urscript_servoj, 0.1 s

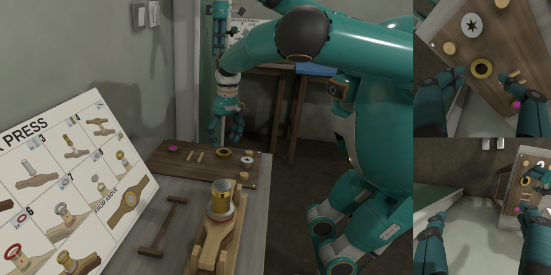R joints 123 62 -76 85 -70 102 143, 524 -174 295, 0 0 -100, 0 100 0, 126, tips 0 -75 146, 12 74 147, -12 74 147. L joints 118 45 -102 96 -77 66 109, 492 57 60, 0 -1 -100, 78 62 -1, 58, tips 0 38 146, 12 -37 146, -12 -37 147. Torso joints 433. Camera 518 863 473, 3 -89 -45, -100 -5 2
servoj([2.1508, 1.0742, -1.3239, 1.4770, -1.2273, 1.7844, 2.4904]) # right
rq_move(0) # right
set_thumb([0.000, -0.075, 0.146]) # right
set_index([0.012, 0.074, 0.147]) # right
set_middle([-0.012, 0.074, 0.147]) # right
servoj([2.0653, 0.7804, -1.7749, 1.6693, -1.3409, 1.1490, 1.9075]) # left
rq_move(137) # left
set_thumb([0.000, 0.038, 0.146]) # left
set_index([0.012, -0.037, 0.146]) # left
set_middle([-0.012, -0.037, 0.147]) # left
set_torso([0.433])

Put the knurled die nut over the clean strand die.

servoj([2.0595, 0.7748, -1.7774, 1.6679, -1.3471, 1.1431, 1.9109]) # left
set_thumb([0.000, 0.039, 0.146]) # left
set_middle([-0.012, -0.038, 0.147]) # left
